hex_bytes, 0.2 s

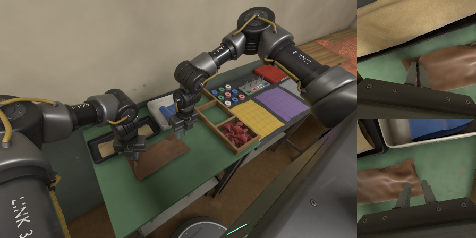R 38 561 423, -4 100 -3, 81 5 58, 28. L -154 600 332, 0 100 0, 100 0 6, 5. Base. Camera 615, 3 74 67, 100 -5 0

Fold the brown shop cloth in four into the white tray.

800800800800800800BE080080F8007FC8087FFFF2800800800
